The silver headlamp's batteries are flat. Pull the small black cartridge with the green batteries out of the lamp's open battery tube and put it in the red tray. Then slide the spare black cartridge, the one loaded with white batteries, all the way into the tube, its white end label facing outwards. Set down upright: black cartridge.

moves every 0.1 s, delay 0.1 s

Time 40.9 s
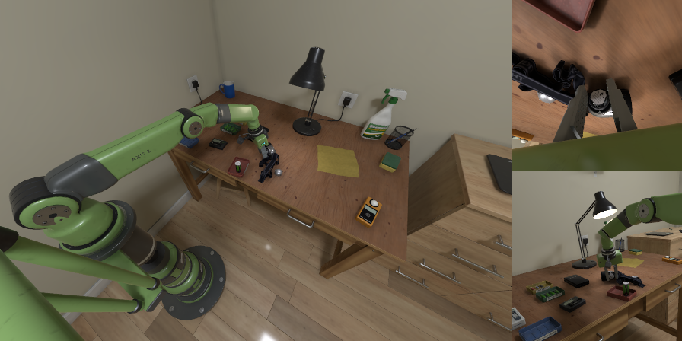C550 R512653402526597498458513590032

R488473497
R485466495500500500530
R482460493
R483460492500501500533
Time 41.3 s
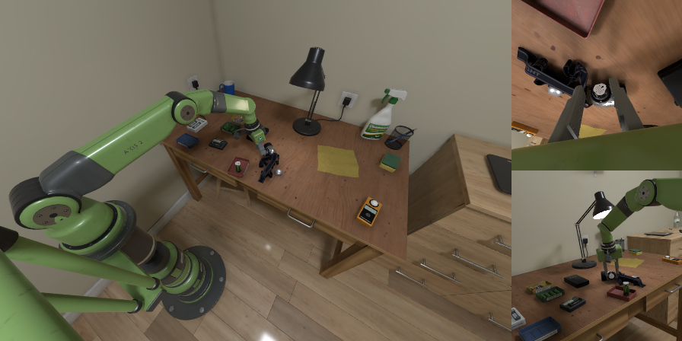C550 R508644401526596498458513590047

R484462492
R488473494499500501500
hold
R498496499
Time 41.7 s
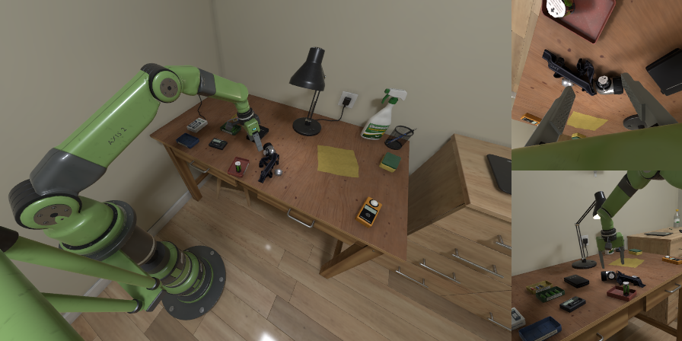C550 R502631399526596498459513590080

R500500500500500500500
hold
hold
hold
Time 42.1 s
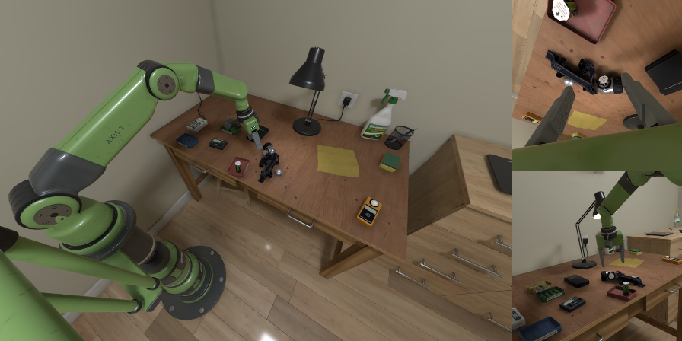C550 R502630398526597498459513590080

hold
hold
hold
hold
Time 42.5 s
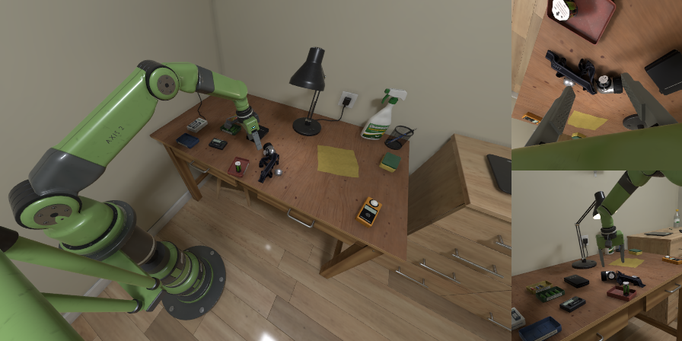C550 R502630398526597498459513590080

done
